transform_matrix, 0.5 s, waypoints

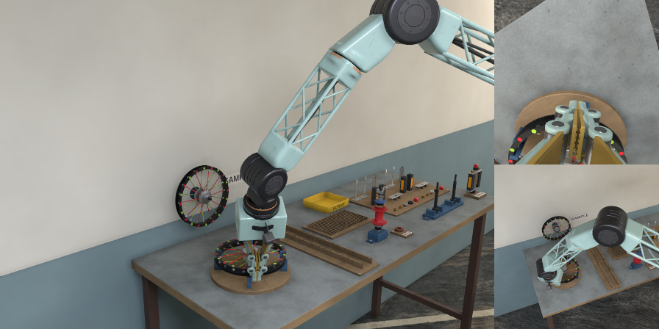R 932 104 72, 9 -35 -93, 97 25 0, 0. Base. Camera 803 1319 733, 12 -95 -28, -99 -12 0
matrix: -0.229 0.969 0.088 0.932 0.906 0.245 -0.345 0.104 -0.356 0.001 -0.934 0.072; gripper: 0.000
base: 0.000 0.000 0.000

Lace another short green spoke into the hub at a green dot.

matrix: -0.148 0.987 0.056 0.911 0.916 0.158 -0.368 0.066 -0.372 -0.003 -0.928 0.110; gripper: 0.015
